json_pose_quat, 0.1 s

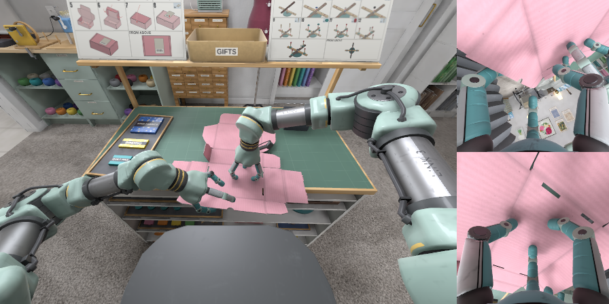R 496 -63 18, 0 2 -100, -100 7 0, 58, tips 0 -37 147, 32 18 147, -32 18 146. L 373 23 60, 12 -69 -72, 99 7 9, 77, tips 0 45 147, 42 -26 147, -39 -22 147. Base. Head 0 46. Camera 100 1 546, 69 0 -72, 0 -100 0
{"right": {"position": [0.496, -0.063, 0.018], "rotation": [0.004, -0.681, 0.732, 0.007], "gripper": 0.058, "thumb": [0.000, -0.037, 0.147], "index": [0.032, 0.018, 0.147], "middle": [-0.032, 0.018, 0.146]}, "left": {"position": [0.373, 0.023, 0.060], "rotation": [0.303, 0.642, 0.667, -0.225], "gripper": 0.077, "thumb": [0.000, 0.045, 0.147], "index": [0.042, -0.026, 0.147], "middle": [-0.039, -0.022, 0.147]}, "base": [0.000, 0.000, 0.000], "head": [0.001, 0.803]}

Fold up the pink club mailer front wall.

{"right": {"position": [0.496, -0.063, -0.002], "rotation": [0.021, -0.684, 0.729, 0.016], "gripper": 0.062, "thumb": [0.000, -0.038, 0.147], "index": [0.038, 0.018, 0.152], "middle": [-0.032, 0.018, 0.147]}, "left": {"position": [0.376, 0.023, 0.061], "rotation": [0.303, 0.643, 0.667, -0.225], "gripper": 0.061, "index": [0.036, -0.020, 0.146]}, "head": [0.002, 0.803]}
